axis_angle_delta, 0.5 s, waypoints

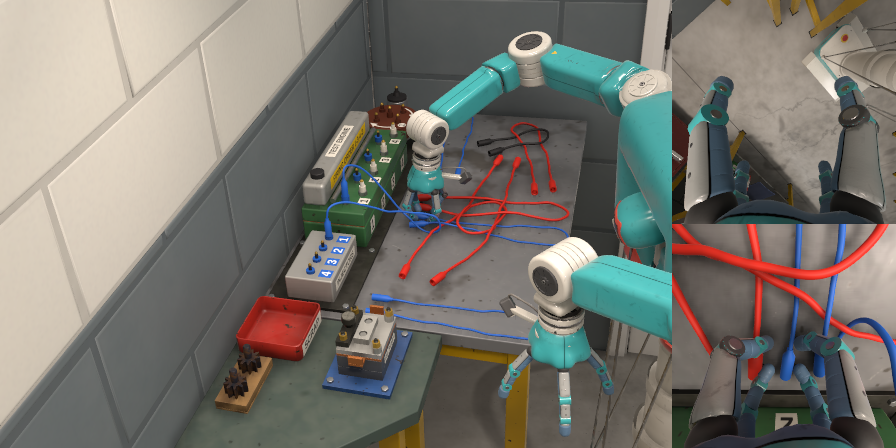R 484 -392 813, 6 -1 -100, 86 51 4, 35, tips 0 -24 123, 24 0 123, 0 25 123, -25 0 123. L 328 346 984, 0 -1 -100, -1 -100 1, 126, tips 0 73 123, 73 0 123, 0 -73 123, -73 0 123. Base. Camera 528 1243 1881, 8 -83 -55, -100 -4 -9

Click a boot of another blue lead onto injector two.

right position: -0.1 0.5 0.0; rotation: -0.01 0.02 -1.00 6.9; gripper: 3.7; thumb: 0.0 -0.1 0.0; index: 0.3 0.0 0.1; middle: 0.0 0.0 0.0; ring: 0.0 0.0 0.0
left position: 0.0 0.0 0.0
